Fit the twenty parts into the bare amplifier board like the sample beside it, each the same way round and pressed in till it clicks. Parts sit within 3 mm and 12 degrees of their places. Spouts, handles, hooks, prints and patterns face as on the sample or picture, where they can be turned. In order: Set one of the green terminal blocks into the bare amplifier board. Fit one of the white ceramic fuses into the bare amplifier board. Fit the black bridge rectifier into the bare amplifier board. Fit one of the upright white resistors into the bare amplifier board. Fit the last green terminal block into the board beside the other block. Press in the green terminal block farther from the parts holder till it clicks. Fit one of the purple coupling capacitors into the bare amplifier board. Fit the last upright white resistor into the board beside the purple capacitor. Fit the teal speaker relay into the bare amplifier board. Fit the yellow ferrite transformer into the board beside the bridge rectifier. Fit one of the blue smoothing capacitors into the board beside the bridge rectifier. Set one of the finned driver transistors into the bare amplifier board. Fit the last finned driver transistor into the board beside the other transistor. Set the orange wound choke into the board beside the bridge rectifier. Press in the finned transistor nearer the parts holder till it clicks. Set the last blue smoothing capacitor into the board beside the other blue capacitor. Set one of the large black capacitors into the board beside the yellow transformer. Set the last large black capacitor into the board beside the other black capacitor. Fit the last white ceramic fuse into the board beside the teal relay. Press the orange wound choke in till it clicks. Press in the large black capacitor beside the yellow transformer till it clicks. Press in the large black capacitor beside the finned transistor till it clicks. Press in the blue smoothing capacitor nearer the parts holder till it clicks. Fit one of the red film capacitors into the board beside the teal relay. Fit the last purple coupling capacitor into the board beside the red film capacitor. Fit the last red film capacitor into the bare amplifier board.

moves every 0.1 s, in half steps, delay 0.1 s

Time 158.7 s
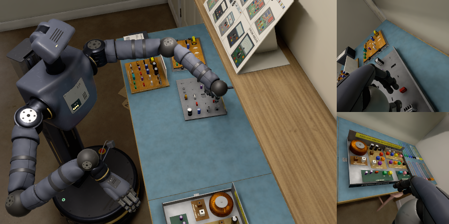C550 R442816414500600500587500451096t515488623i521606624m504606625r487607622l472604602e352803402 L538855564499600503515504401020t515471624i524435626m506436625r490460566l478461560e482790587

L503506487e501508480
L501502498500500500500e501502493
hold
L499502502
L499502502
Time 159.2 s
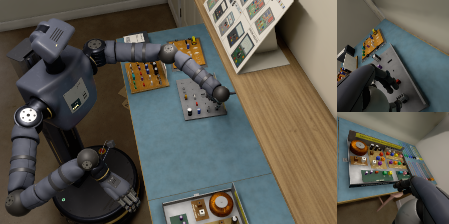C550 R442816414500600500587500451096t515488623i521606624m504606625r487607622l472604602e352802402 L539857560499600504515504401020t515471624i524435626m506436625r490460566l478461560e482792581

L500508500
L500514500
L500518500
L499518502
L500514500
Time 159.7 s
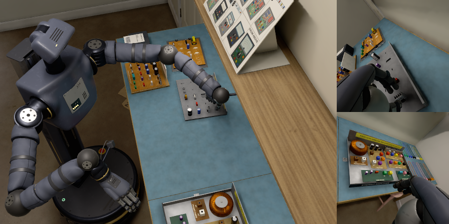C550 R442816414500600500587500451096t515488623i521606624m504606625r487607622l472604602e352802402 L539860560499600504515504401020t515471624i524435626m506436625r490460566l478461560e482794580

L500508500t500496500i500505500m500504500
L500504500m500505500
Lt500496500i500506500m500505500
Lt500496500i500506500m500505500
Li500506500m500505500
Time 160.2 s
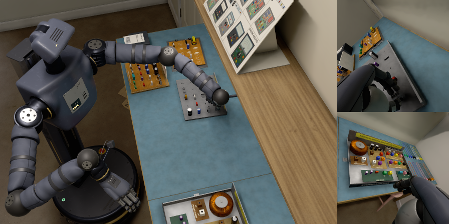C550 R442816414500600500587500451096t515488623i521606624m504606625r487607622l472604602e352802402 L539862560499600504515504401012t515467624i524440626m506440625r490460566l478461560e482795580

Lt500497501i500506500m500505500
Lt500501500i500502499m500501499
Lt501491497i499505498m500503498r500500499l501500499
Lt502482493i498508496m500506496r500500497l501500497
Lt503476490i497510496m499510495
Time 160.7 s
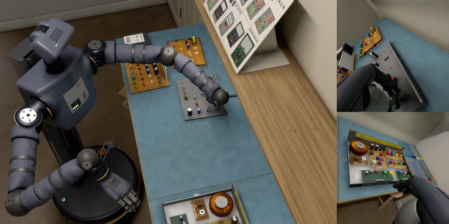C550 R442816414500600500587500451096t515488623i521606624m504606625r487607622l472604602e352802402 L539862560499600504515504401007t515466625i524445626m506444625r490460566l478461559e482795580

Lt502478491r500500497
L500492500i498512495r500500497l501500497
L500484500
L500476500r500500497
L499468502r500499497l500500498
